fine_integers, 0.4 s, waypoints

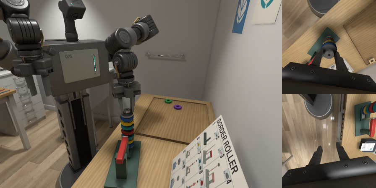R 360 -261 1153, 0 0 -100, 74 67 0, 45. L 522 7 1045, 0 0 -100, 35 94 0, 38. Camera 992 -359 1377, -66 63 -40, 69 73 1
35977,-26056,115308,-12662,-28729,-18,4468,52159,684,104532,5643,30888,50,3772

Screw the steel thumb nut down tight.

35916,-25992,115222,-12657,-28663,10,4468,52243,720,104583,5707,30883,44,0
